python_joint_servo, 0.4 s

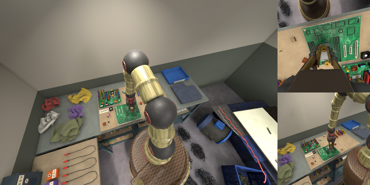R joints 14 21 44 103 1 13 -165, 454 -105 90, 0 0 -100, 50 87 0, 22. Torso joints 412. Base. Camera 35 144 1044, 46 -37 -81, -63 -78 0
arm.servo_j([0.248, 0.360, 0.763, 1.789, 0.018, 0.228, -2.885])
arm.gripper.move(0.022)
torso.move(0.412)
base.move(0.000, 0.000, 0.000)

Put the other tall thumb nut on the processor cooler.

arm.servo_j([0.246, 0.364, 0.762, 1.787, 0.003, 0.229, -2.101])
arm.gripper.move(0.000)
